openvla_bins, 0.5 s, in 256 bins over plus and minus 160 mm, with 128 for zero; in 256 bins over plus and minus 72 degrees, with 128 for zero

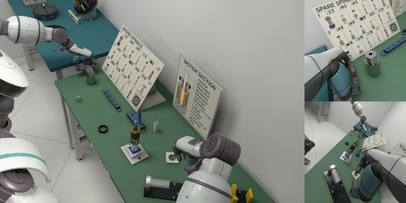R 115 232 1093, -7 70 71, -50 -64 59, 12, tips 24 35 133, 26 81 135, 9 55 93. L -382 -180 1722, 4 84 53, -94 21 -27, 6, tips 24 -38 133, 27 -74 136, 9 -55 84. Base. Camera 1143, 7 -71 -70

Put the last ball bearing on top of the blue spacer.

128 128 128 128 128 128 27 128 128 128 128 128 128 128 128 128 153 90 46 127 132 132 0 128 128 128 128 128 128 128 128 126 128 128 128
